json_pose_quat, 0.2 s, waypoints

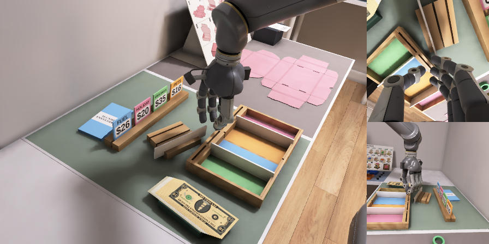R 542 -154 94, 1 -4 -100, 70 -72 3, 11, tips 0 -18 176, 30 16 178, 0 16 178, -30 16 178. Camera 330 522 602, 33 -73 -60, -87 -48 10
{"arm": {"position": [0.542, -0.154, 0.094], "rotation": [0.019, 0.926, 0.377, -0.004], "gripper": 0.011, "thumb": [0.000, -0.018, 0.176], "index": [0.030, 0.016, 0.178], "middle": [0.000, 0.016, 0.178], "ring": [-0.030, 0.016, 0.178]}}

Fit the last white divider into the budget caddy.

{"arm": {"position": [0.563, -0.135, 0.091], "rotation": [0.013, 0.896, 0.444, -0.001], "index": [0.030, 0.015, 0.178], "ring": [-0.030, 0.015, 0.178]}}
